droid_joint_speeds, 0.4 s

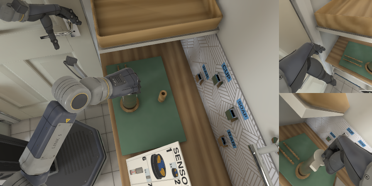R joints -11 12 -23 105 -14 -70 24, 484 -9 194, 23 6 -97, 96 18 23, 0, tips 21 44 80, 17 47 124, 6 44 74, -10 40 66, -22 39 60. L joints 11 -18 1 143 2 -82 37, 349 225 243, 28 -34 -90, -77 -63 0, 96, tips 15 12 123, 21 -106 124, 4 -106 125, -13 -107 122, -28 -104 102. Torso joints 741. Base. Camera 410 -261 786, 15 34 -93, 93 -36 2

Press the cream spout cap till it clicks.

[0.00, 0.02, 0.00, 0.02, 0.01, -0.04, -0.01, 1.00, 0.000, 0.000, 0.000, 0.000, 0.003, 0.001, 0.000, 0.000, 0.000, 0.000, 0.000, 0.000, 0.000, 0.000, 0.000, 0.00, 0.00, 0.00, 0.00, 0.00, 0.00, 0.00, 0.00, 0.000, 0.000, 0.000, 0.000, 0.000, 0.000, 0.000, 0.000, 0.000, 0.000, 0.000, 0.000, 0.000, 0.000, 0.000, -0.001, 0.000, 0.000, 0.000]
